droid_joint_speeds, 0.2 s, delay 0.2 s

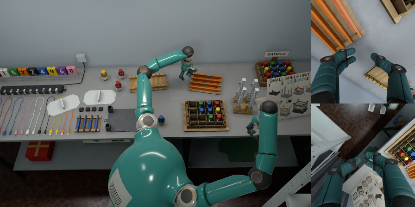R joints 151 57 -86 73 119 -110 -53, 529 -139 311, -1 -1 -100, -27 96 -1, 8, tips 0 -13 145, 12 11 146, -12 12 146. L joints 109 95 -71 77 -79 97 -157, 530 499 116, -1 0 -100, -97 -24 1, 36, tips 0 27 145, 12 -26 146, -12 -26 146. Torso joints 344. Base. Camera -169 -494 1551, 24 52 -82, 88 -48 -5

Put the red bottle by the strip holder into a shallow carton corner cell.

[0.01, -0.02, 0.00, -0.01, 0.00, 0.00, 0.01, 0.94, 0.000, 0.000, 0.000, 0.000, 0.000, 0.000, 0.000, 0.000, 0.000, -0.01, 0.00, 0.00, -0.02, 0.01, -0.01, -0.03, 0.71, 0.000, 0.000, 0.000, 0.000, 0.000, 0.000, 0.000, 0.000, 0.000, 0.000, 0.000, 0.013, 0.05]
